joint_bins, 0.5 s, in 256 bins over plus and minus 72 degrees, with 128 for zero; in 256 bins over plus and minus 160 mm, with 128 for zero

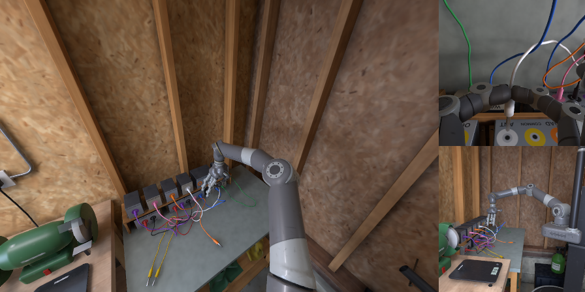R joints 23 62 58 69 -73 91 -114, 723 80 147, -7 5 -100, -46 89 8, 0, tips 0 -13 158, 30 95 176, 0 8 161, -30 95 176. Torso joints 751. Base. Camera 30 147 846, 86 -9 -49, -11 -99 0

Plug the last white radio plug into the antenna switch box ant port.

124 130 126 121 128 130 123 0 128 126 130 128 127 128 128 132 131 128 128 128 128 128 128 128
